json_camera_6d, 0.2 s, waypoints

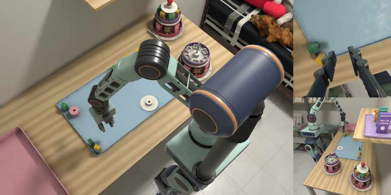R -186 131 1338, -1 49 87, 82 -50 29, 32. Base. Camera 1374, 2 -49 -87
{"arm": {"position": [-0.186, 0.131, 1.338], "rotation": [-0.579, -0.713, 0.396, 0.815, -0.503, 0.287], "gripper": 0.032}, "base": [0.000, 0.000, 0.000]}

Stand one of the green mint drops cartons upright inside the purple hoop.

{"arm": {"position": [-0.231, 0.156, 1.330], "rotation": [-0.586, -0.710, 0.391, 0.811, -0.503, 0.299], "gripper": 0.032}, "base": [0.000, 0.000, 0.000]}
